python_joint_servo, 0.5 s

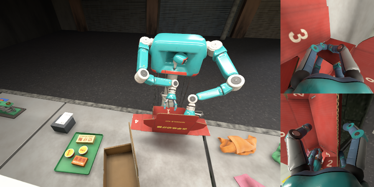R joints 64 8 -103 103 17 -95 -13, 355 3 865, 69 -1 -73, -50 72 -48, 102, tips 0 -56 123, 57 0 123, 0 59 123, -56 0 124. L joints 57 36 -94 98 18 -63 -35, 474 147 825, 59 -3 -81, 60 69 41, 2, tips 0 7 122, 7 0 122, 0 -8 123, -7 0 123. Torso joints 552. Base. Camera 1132 -62 1619, -76 -18 -62, -23 97 -1
right.servo_j([1.116, 0.142, -1.803, 1.794, 0.304, -1.652, -0.220])
right.gripper.move(0.102)
right.move_thumb(0.000, -0.056, 0.123)
right.move_index(0.057, 0.000, 0.123)
right.move_middle(0.000, 0.059, 0.123)
right.move_ring(-0.056, 0.000, 0.124)
left.servo_j([0.990, 0.634, -1.637, 1.716, 0.309, -1.098, -0.619])
left.gripper.move(0.002)
left.move_thumb(0.000, 0.007, 0.122)
left.move_index(0.007, 0.000, 0.122)
left.move_middle(0.000, -0.008, 0.123)
left.move_ring(-0.007, 0.000, 0.123)
torso.move(0.552)
base.move(0.000, 0.000, 0.000)

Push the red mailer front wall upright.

right.servo_j([1.125, 0.224, -1.777, 1.865, 0.382, -1.574, -0.282])
right.gripper.move(0.097)
right.move_thumb(0.000, -0.057, 0.123)
right.move_middle(0.000, 0.055, 0.124)
right.move_ring(-0.057, 0.000, 0.124)
left.servo_j([1.016, 0.625, -1.637, 1.683, 0.423, -1.072, -0.675])
left.gripper.move(0.000)
left.move_thumb(0.000, -0.009, 0.112)
left.move_index(-0.017, 0.001, 0.105)
left.move_middle(-0.001, 0.015, 0.107)
left.move_ring(0.021, 0.001, 0.102)
